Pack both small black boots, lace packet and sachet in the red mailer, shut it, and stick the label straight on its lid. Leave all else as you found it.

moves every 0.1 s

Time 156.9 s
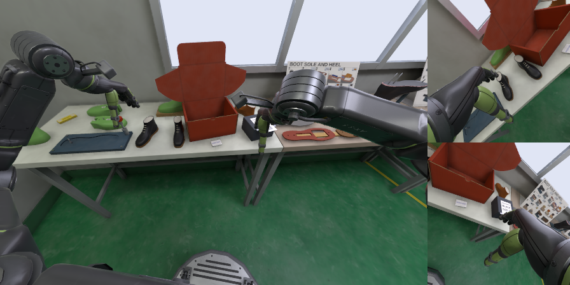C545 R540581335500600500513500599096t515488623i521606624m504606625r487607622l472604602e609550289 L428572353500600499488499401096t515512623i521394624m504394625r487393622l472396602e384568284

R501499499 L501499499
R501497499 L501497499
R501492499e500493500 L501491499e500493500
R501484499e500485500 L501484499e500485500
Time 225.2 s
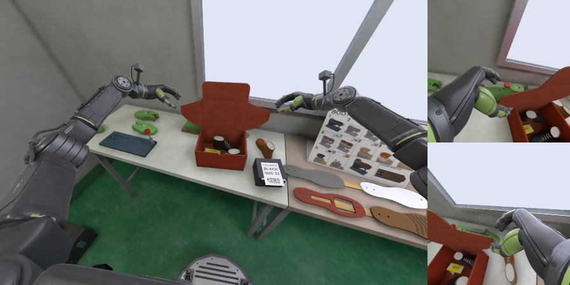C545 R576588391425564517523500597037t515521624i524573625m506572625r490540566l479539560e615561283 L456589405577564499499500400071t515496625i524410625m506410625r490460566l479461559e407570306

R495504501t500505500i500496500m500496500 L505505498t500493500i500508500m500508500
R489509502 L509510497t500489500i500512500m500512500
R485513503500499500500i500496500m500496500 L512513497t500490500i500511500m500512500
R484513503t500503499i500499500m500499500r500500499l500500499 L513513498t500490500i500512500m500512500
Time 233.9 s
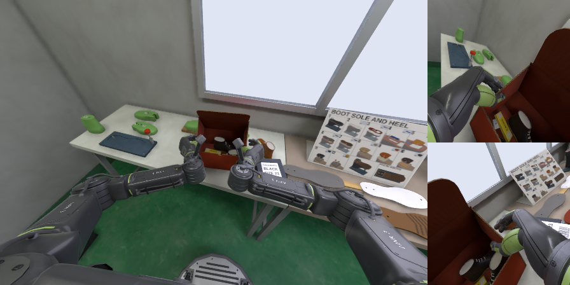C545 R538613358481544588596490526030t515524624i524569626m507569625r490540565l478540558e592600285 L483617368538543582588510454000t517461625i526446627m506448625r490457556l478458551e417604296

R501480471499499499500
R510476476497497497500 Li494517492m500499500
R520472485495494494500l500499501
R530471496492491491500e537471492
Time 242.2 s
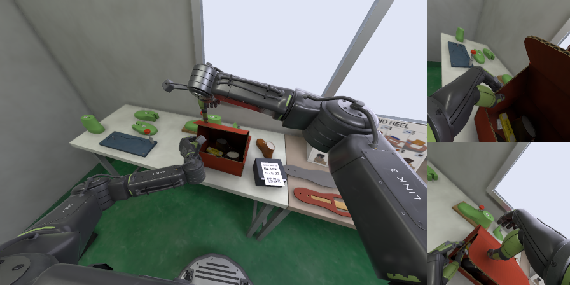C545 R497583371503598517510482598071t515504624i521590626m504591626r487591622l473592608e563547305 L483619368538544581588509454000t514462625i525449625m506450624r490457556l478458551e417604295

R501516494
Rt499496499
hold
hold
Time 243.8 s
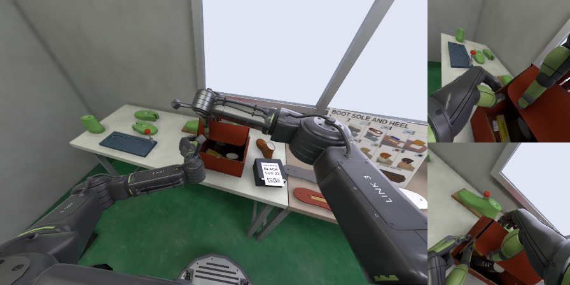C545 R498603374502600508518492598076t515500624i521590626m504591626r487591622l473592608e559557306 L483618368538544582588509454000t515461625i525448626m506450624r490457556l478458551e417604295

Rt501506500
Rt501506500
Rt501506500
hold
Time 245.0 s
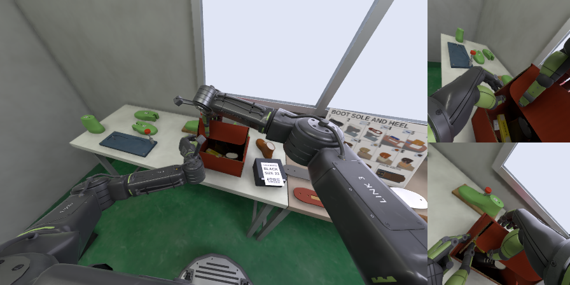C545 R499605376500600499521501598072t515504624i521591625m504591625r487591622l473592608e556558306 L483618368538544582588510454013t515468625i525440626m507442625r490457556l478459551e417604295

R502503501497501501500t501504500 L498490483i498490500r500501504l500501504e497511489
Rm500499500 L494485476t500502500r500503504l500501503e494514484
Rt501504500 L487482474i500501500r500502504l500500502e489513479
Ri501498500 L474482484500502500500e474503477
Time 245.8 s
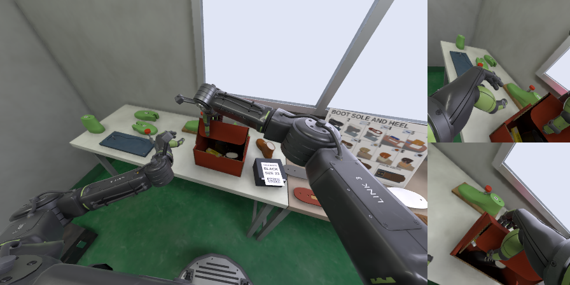C545 R499606377499600497522503598073t516503624i521591625m504591625r487591622l473592608e555558306 L461608362545544578584510446030t515476625i524430625m507431625r490461565l479461558e394598279

R500506494506500498500 L451493519500507500500r500499501
R499509491509500497500t500504500i500497500 L461494515500506500500
R499512489511500497500m500499500 L472495510501504500500
R499513489512500497500t500503501 L487497505
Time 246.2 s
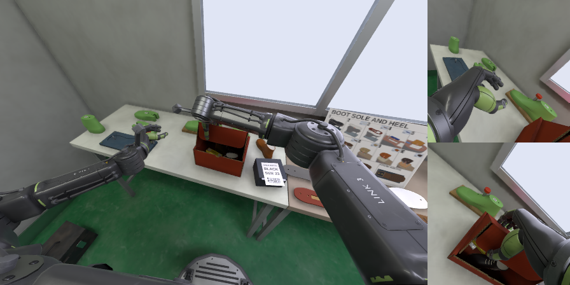C545 R499609375503599510522490597072t515504624i521591625m504591625r487591622l473592608e559560306 L444606369551544574579510439030t515476625i524430625m507431625r490460566l478461559e382584270

R499513490512500496500i500496501 L497498501500500500500
R499514490512500496500e499519499
R499514491512500496500m500498499e500526497
R499514492512500496500t499501500m500499500r500497500l500497501e497525497
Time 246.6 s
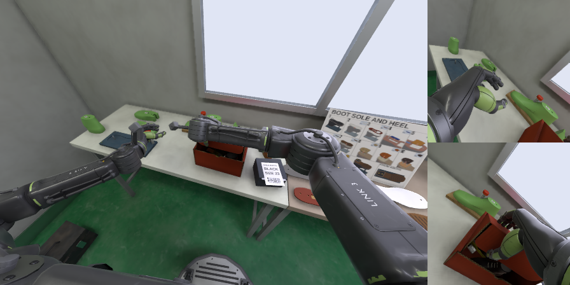C545 R498614372508596526521473594073t516503625i521591625m504591625r487591622l473592608e560567306 L443606369552544574579510439030t515476625i524430625m507431625r490460566l478461559e381583270

R499514492512500496500t499506500i499495500m500498500r500494500l500495501e497524496
R499513493510500497500e496522496
R500509495508500498500e497517496
R501505497t500505500r500499500
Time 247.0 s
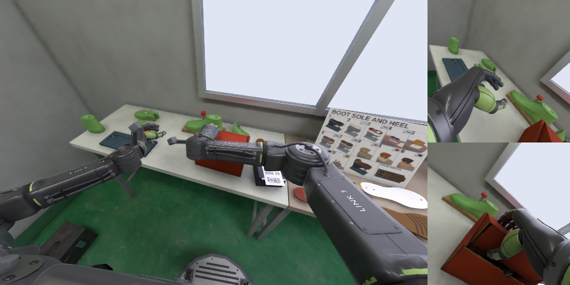C545 R497619370513590542519456588072t515504625i521591625m504590625r487586622l473587609e559576304 L443606369552544574579510439030t515476625i524430625m507431625r490460566l478461559e381583270

R501502498501500499500
R501501498
hold
Rt500503500i500496500m500499500
Rt500501500i500497500
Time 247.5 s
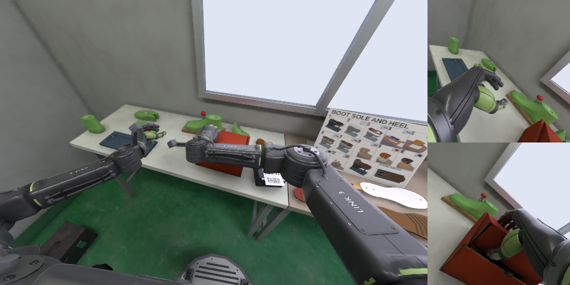C545 R497620370514589543518455587071t515504625i521591625m504590625r487586622l473587609e559577304 L443606369552544574579510439030t515476625i524430625m507431625r490460566l478461559e381583270

Rt500501500
Rt499500500i500498500 L502498499
Rm500500501r500501500
Rt500501500 L502499499
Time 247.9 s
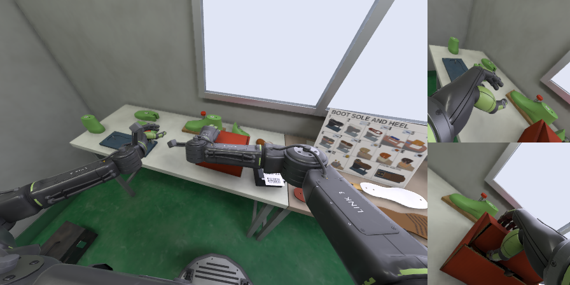C545 R497620370514589543518455587074t516502624i521591625m504590625r487586622l473587609e559577304 L443606369552544574579510439030t515476625i524430625m507431625r490460566l478461559e382584270

Ri500498501
Rt500505501i500497501m500499500
Rt499507501i500496501r500499500
Rt499509500i500495500m500498499
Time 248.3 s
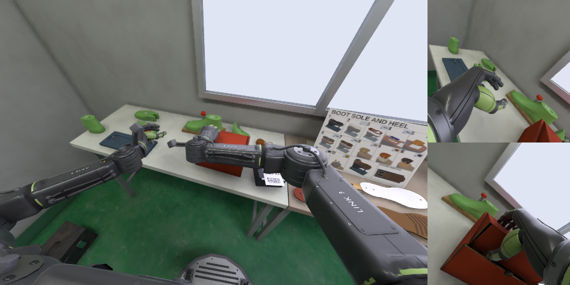C545 R497620370514589543518455587075t516502625i521591625m504591626r487587622l473587609e559577304 L443606369552544574579510439030t515476625i524430625m507431625r490460566l478461559e382584270

R501500499498500501500t500504500i500498500m500499500
R501499498496500502500t500498500i500501500m500500501r500501500
R501498498492501503500t500495500i500502500m500503501r500503500l500501500
R501498498487501504500t500495500i500503500m500503500r500504500l500503500
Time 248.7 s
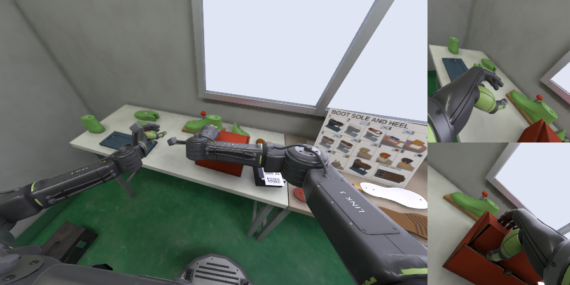C545 R497619370512592538520461590079t516499624i521593625m504593626r487588622l473588609e559576304 L443606369552544574579510439030t515476625i524430625m507431625r490460566l478461559e382584270

R500497498484501505500t500498500
R501498498483500506500r500501500
R501498499483500506500
R501498499484500505500e496491502
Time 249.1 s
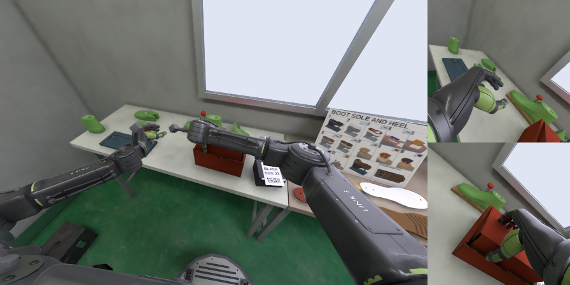C545 R497619369505599515523484596084t516497624i521596625m504596625r487591622l473590609e559575304 L443606369551544574579510439030t515476625i524430625m507431625r490460566l478461559e382584270

R500499498486500505500t500501500m500498501e495488503
R500501498488499504500
R500502498490499504500e497493501
R500502498492500503500m500496500
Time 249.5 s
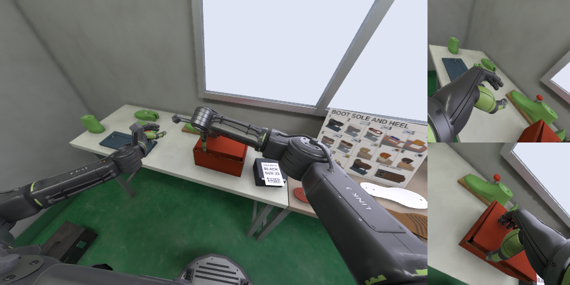C545 R496619368499600497522504597083t516498624i521595625m504596626r487591622l473590609e558570305 L443606369551544574579510439030t515476625i524430625m507431625r490460566l478461559e381584270

R501503499493500503500e496494501
R501504499493500503500m500497500
R502505499495500502500
R501506498496500501500
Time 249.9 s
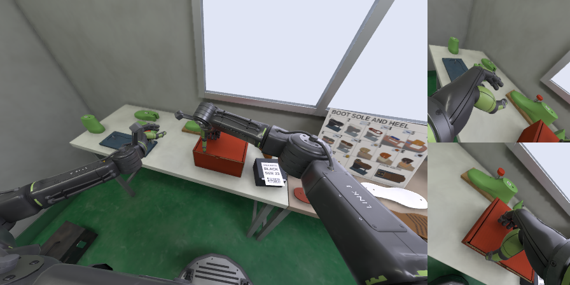C545 R496621368496599487522513597082t516498624i521595625m504594626r487591622l473590609e557569305 L443606369551544574579510439030t515476625i524430625m507431625r490460566l478461559e382584270

R501504498
Rm500499501
hold
hold
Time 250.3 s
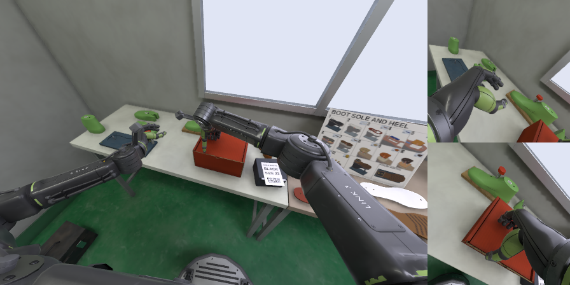C545 R496621368496599487522514597082t516498624i521595625m504594625r487591622l473590609e556569305 L443606369552544574579510439030t515476625i524430625m507431625r490460566l478461559e382584270

R501494498e499494501
R501484498m500499502
R501476499m500501500r500505500l500505498
R501476498l500506497e500484501
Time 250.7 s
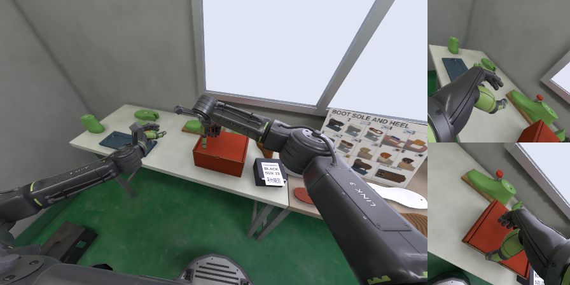C545 R496614367495599485522515596082t516498624i521595625m504594626r487593622l473593608e557566306 L443606369552544574579510439030t515476625i524430625m507431625r490460566l478461559e382583269

R501485498t499500500m500502499e499487501
R501493499l500503499
Rl500499501
Rl500499501
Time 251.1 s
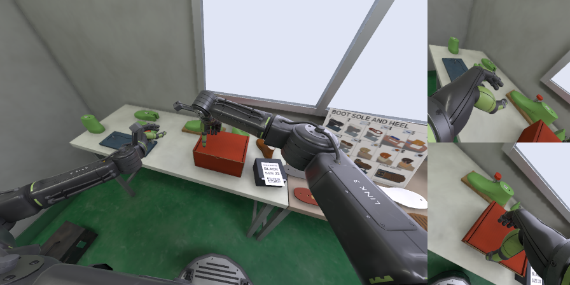C545 R496612367495599485522515596083t515498624i521595625m504595626r487595622l472596607e557562306 L443606369552544574579510439030t515476625i524430625m507431625r490460566l478461559e382584270

Rl499500500
Rt500499500i500501501m500501500r500499500l500501499
Rt500496500i501505500m501503500r500482497l501493502
Rt500493500i502508500m502507500r501455481l504468500
Rt500492499i502508499m502509500r503449456l506448479
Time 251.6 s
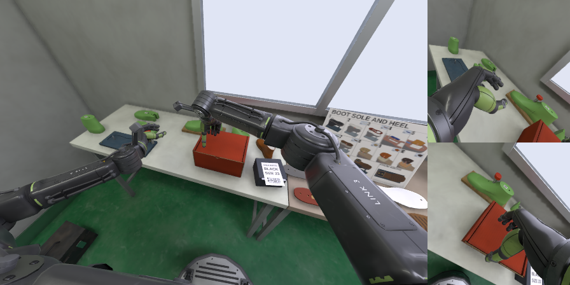C545 R496612367495599485522515596092t515493624i522601625m505599626r487572617l474582611e557562306 L443606369552544574579510439030t515476625i524430625m507431625r490460566l478461559e382584270

Rm501508500r502468451l505455456
Rt500497499r502490470l502481454
Rl500500476
Rr501500498l500502492
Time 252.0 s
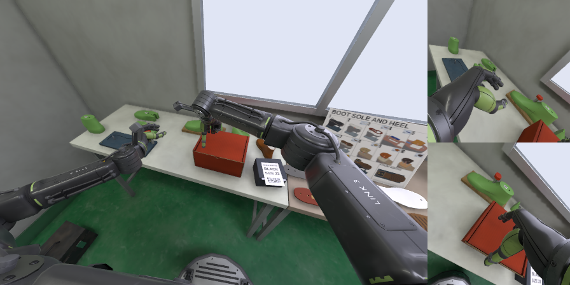C545 R496612367495599485522515596096t515488623i523605625m506606626r490540570l478538562e557562306 L443606369552544574579510439030t515476625i524430625m507431625r490460566l478461559e382584270

R503499498t500510501i500494500m500494499r500500496l501501497
R512498495504499501500t500517502i500488501m500488500
R523497492508498501500t500515501i500488500m500489500
R537496487512496502500t500512500i501489500m500488500
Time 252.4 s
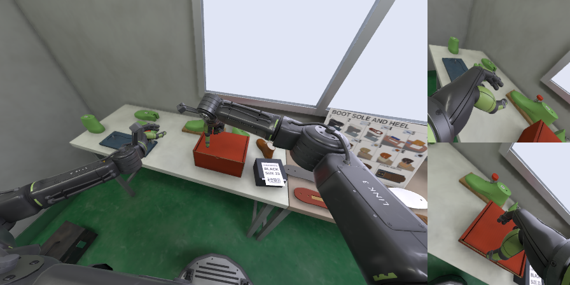C545 R499612366495599489521511597081t515500625i523595626m506598626r490540567l479539560e565563306 L443606369552544574579509439030t515476625i524430625m507431625r490460566l478461559e382583269

R547496482515495503500t500511500i501489500m500489500
R551496478517494504500t500513500i500488500m500488500
R549496475517494505500t500512500i500488500m500488500e569505471
R548496474517494505500t500509500i500489500m500488500
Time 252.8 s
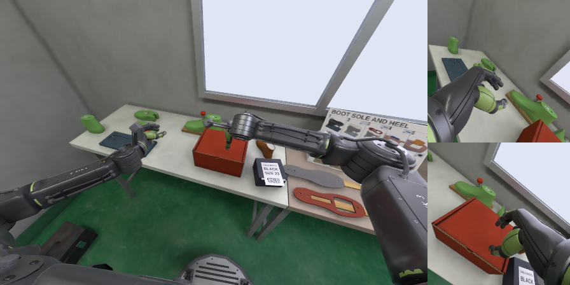C545 R521610359489598515513486598048t515517625i524579626m506581626r490540567l479539559e595566297 L443606369552544574579510439030t515476625i524430625m507431625r490460566l478461559e381583269

R549497473517494505500t500502500i500495500m500493500
R549498473517494505500t500502500i500496500m500495500
R549498473517494505500t500502499m500498499r500500499
R548500472517494505500t501512497i499493498m500494498r500500497l500500498e546507435
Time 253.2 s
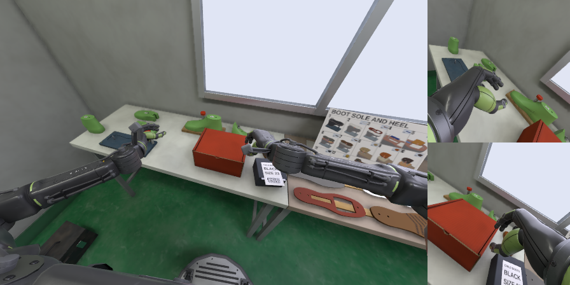C545 R542609349479590539506462592036t515521624i524572626m506573625r490540567l479539559e620571275 L443606369552544574579510439030t515476625i524430625m507431625r490460566l478461559e381583270

R546503471517494505500t500505499i500497499m500497499r500500499l500499500
R540508470516495505500t501510498i499495499m500494499r500501498l500500498
R535512470515495505500t499494501i500504501m501502501r500500501l500500501
R528518471513496505500r500500501
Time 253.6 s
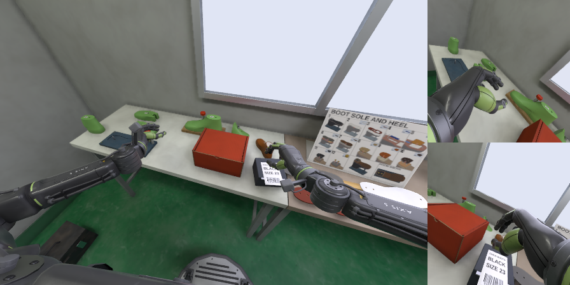C545 R559612337469576557503441581023t516530623i523567625m506568624r490540565l479539558e634574246 L443606369552544574579510439030t515476625i524430625m507431625r490460566l478461559e381583270

R520522472511496505500t499493502m500503501
R516524472510496505500
R514527470510497504500
R511531468510497504500
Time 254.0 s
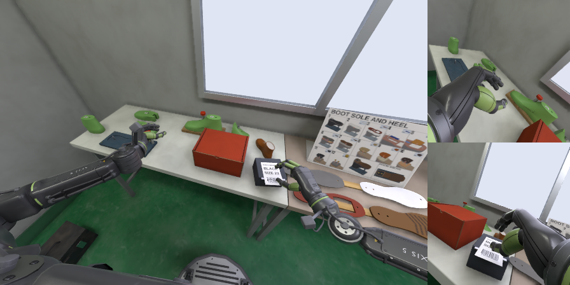C545 R567622325461565566503430571034t515523625i523571625m506571625r490540566l479539559e636575232 L443606369552544574579510439030t515476625i524430625m507431625r490460566l478461559e381584270

R508529470509496505500
R505523475508496504500
R503515484505498503500
R501506493502499501500
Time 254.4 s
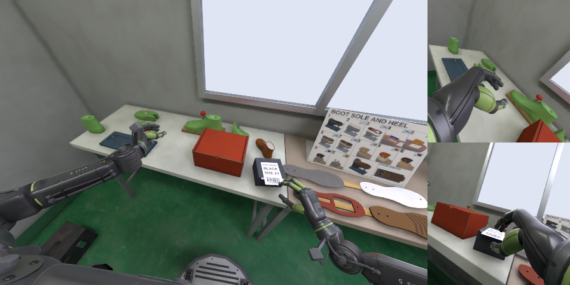C544 R569633315454555570504423563034t515523625i523571625m506571625r490540566l479539559e635579229 L443606370551544574579510439030t515476625i524430625m507431625r490460566l478461559e381584270

hold
hold
hold
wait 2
R499499500
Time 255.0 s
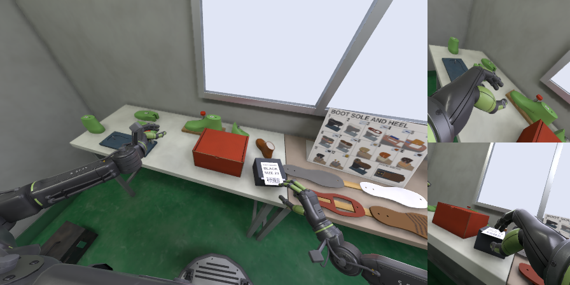C544 R569633314454555570504422563034t515523625i523571625m506571625r490540566l479539559e635579229 L443606369551544574579510439030t515476625i524430625m507431625r490460566l478461559e381584270

hold
hold
hold
R500502507500499500500
R499506515
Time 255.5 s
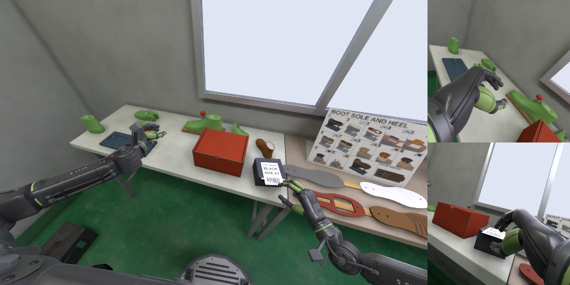C544 R569633316454555570503422563034t515523625i523571625m506571625r490540566l479539559e635580230 L443606370551544574579510439030t515476625i524430625m507431625r490460566l478461559e381584270

R498505519501499500500
R497503519500499500500
R497501516500499500500
R497500512
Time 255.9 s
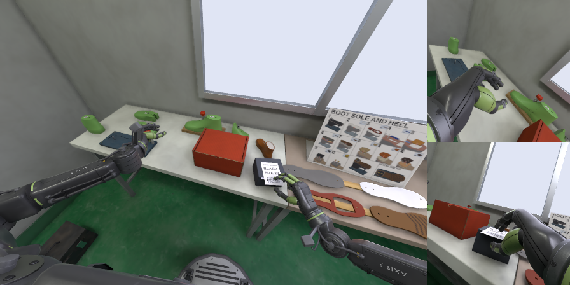C545 R568635324452554569502422563034t515523625i523571625m506571625r490540566l479539559e633584234 L443606369551544574579510439030t515476625i524430625m507431625r490460566l478461559e381584270

R498499507
hold
hold
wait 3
R500499498
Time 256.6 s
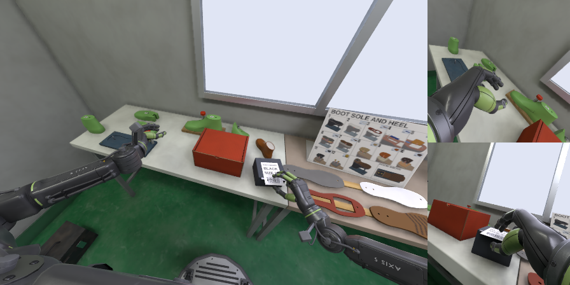C545 R567635326452554569502422563034t515523625i523571625m506571625r490540566l479539559e632585235 L443606369551544574579510439030t515476625i524430625m507431625r490460566l478461559e381584270

hold
hold
hold
Rt500507500i500496500m500495500 Lt500496499i500502499m500502499
Lt501487497i499506499m499506498r500500498l501500499
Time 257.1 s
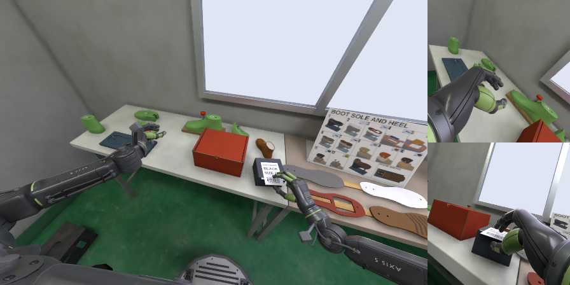C545 R567636326452554569502422563028t515526625i523569625m506569625r490540566l479539559e633585235 L443606369551544574579510439027t515474624i524432625m507432625r490460566l478461559e381584270

Rt500507500i500496500m500495500 Lt500495499i500502500m500502499r500500499l501500500
Rt500506500i500496500m500495500 Lt501488497i499505499m500506498r500500498l500500498
Rt500505500i500496500m500495500 Lt500501501i500500501m500500501r500500501l500500501
Rt500505500i500495500m500495500 Lt500493498i499504499m500504499r500500499l500500499
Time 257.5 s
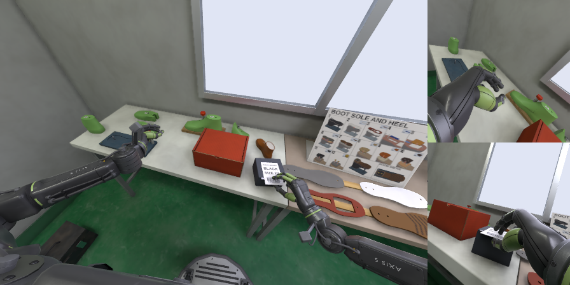C545 R567636326452554569502422563015t515533625i523564625m506562625r490540566l479539559e633585235 L443606369551544574579510439014t516465623i523435625m506437624r490460565l479461559e381584270

Rt500505500i500495500m500495500 Lt499509502i501498501m500496502r500500501l500500501
Rt500505500i500495500m500495500 Lt499508502m500497501
Rt500506500i500495500m500495500
Rt500506500i500495500m500495500 Li500499500
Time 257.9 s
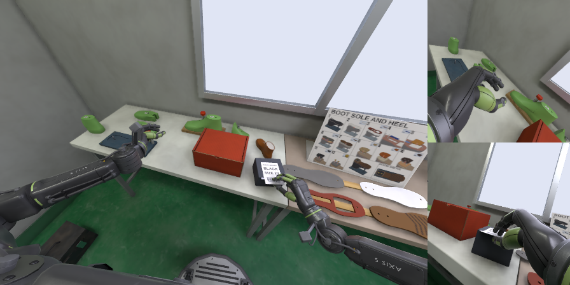C545 R567635326452554569502422563006t515538625i523559625m506558626r490540566l479539559e633585235 L443606369551544574579510439023t515472624i524434625m506434625r490460566l479460559e381584270

R500500499t500501499i500495500m500500499
Ri500495500m500500499
Ri500495500
Rt500506499i500499499m500496499
